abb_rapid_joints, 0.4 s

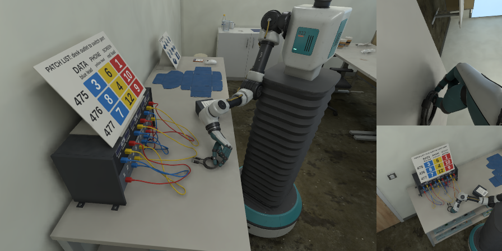R joints 20 -3 78 48 -74 -127, 555 -62 13, 68 23 -70, -32 95 0, 2, tips 15 33 124, 16 55 125, 7 44 64, -10 42 58, -22 41 52. Torso joints 448. Base. Camera 1116 294 683, -59 -56 -58, -69 72 0
MoveAbsJ [20.4,-2.7,78.5,48.3,-74.3,-127.5], vmax, fine, tool0;
g_MoveTo 2.0;
Set_thumb [15.2,33.0,124.2];
Set_index [16.1,55.4,125.3];
Set_middle [6.5,44.5,64.5];
Set_ring [-9.8,42.1,57.6];
Set_little [-21.9,41.1,52.2];
Set_torso [448.1];
Set_base [0.0,0.0,0.0];

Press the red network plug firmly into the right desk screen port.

MoveAbsJ [20.4,-2.8,78.3,48.3,-74.2,-127.5], vmax, fine, tool0;
g_MoveTo 17.1;
Set_thumb [15.1,24.5,124.3];
Set_index [15.0,69.0,125.0];
Set_middle [6.5,45.6,68.6];
Set_ring [-9.8,42.1,60.6];
Set_little [-21.9,41.1,55.2];
Set_base [0.1,0.0,0.0];
